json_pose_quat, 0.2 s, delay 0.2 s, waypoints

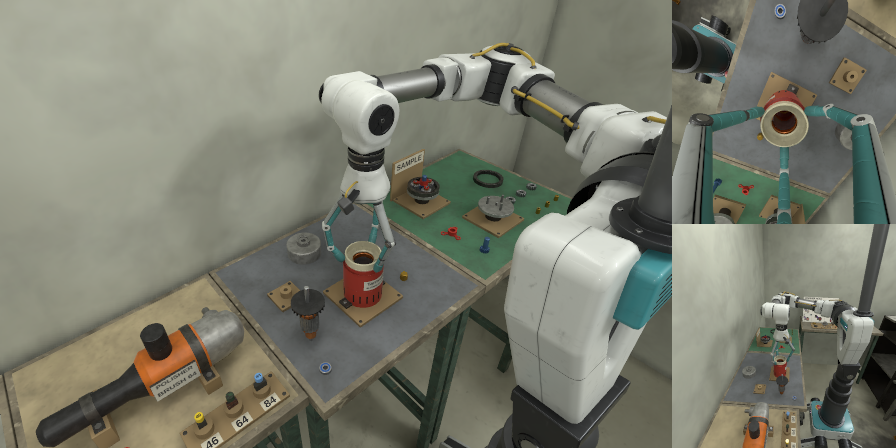R 405 28 115, 0 0 -100, 100 -4 0, 70, tips 0 -40 199, 36 21 199, -36 21 200. Camera -57 424 662, 64 -46 -61, -60 -80 -2
{"arm": {"position": [0.405, 0.028, 0.115], "rotation": [0.001, 0.720, 0.694, 0.001], "gripper": 0.070, "thumb": [0.000, -0.040, 0.199], "index": [0.036, 0.021, 0.199], "middle": [-0.036, 0.021, 0.200]}}

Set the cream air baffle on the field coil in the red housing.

{"arm": {"position": [0.405, 0.029, 0.114], "rotation": [-0.002, 0.719, 0.695, 0.000], "gripper": 0.077, "thumb": [0.000, -0.045, 0.199], "index": [0.039, 0.023, 0.199], "middle": [-0.038, 0.023, 0.199]}}
